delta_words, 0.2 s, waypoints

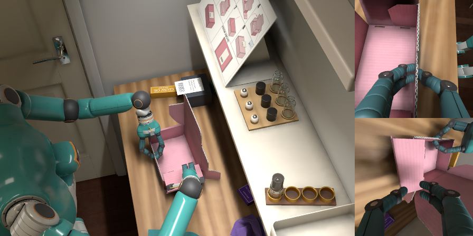R -39 1476 890, 0 76 65, -24 -63 74, 24, tips 0 -22 145, 12 20 147, -12 20 146. L -182 1555 1041, 15 87 -48, -96 1 -29, 0, tips 0 11 143, 12 -3 145, -12 -3 143. Base. Camera 1595, -5 79 62, 100 6 0

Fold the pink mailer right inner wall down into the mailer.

R left 8 up 19 away 9 tipnear 9 cw 1 tipright 4 close 7t500505499i500496499m500497499 L left 3 down 15 tipleft 1t500479489i500517492m500514494 B500500500
